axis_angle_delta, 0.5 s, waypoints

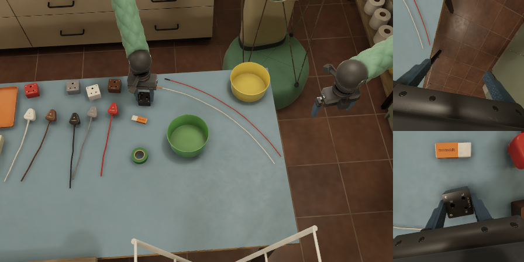R 505 -776 24, 17 -5 -98, -29 -96 0, 49. L 837 -169 259, 0 0 -100, 0 100 0, 110. Camera 1424 -765 1484, -44 10 -89, 22 98 0

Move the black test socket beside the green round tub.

right position: 2.8 7.8 3.7; rotation: 0.01 -0.01 1.00 20.9; gripper: 3.9
left position: 0.0 0.0 0.0; rotation: -0.73 -0.68 -0.01 0.1
